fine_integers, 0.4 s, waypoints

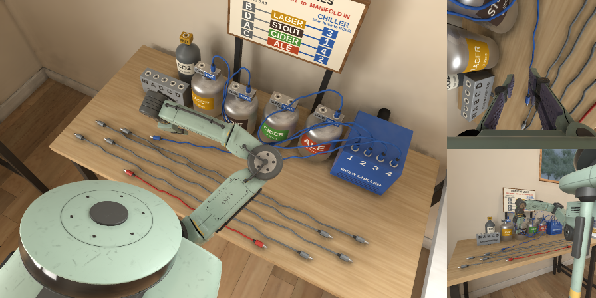R 635 205 934, 40 -4 -91, -87 -32 -37, 28. Base. Camera 65 -249 1950, 47 23 -85, 46 -89 1
63528,20503,93350,-23355,16907,-5271,2757,0,0,0

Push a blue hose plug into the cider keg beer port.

61954,33670,87389,-25094,18325,-396,2756,-1,-1,0
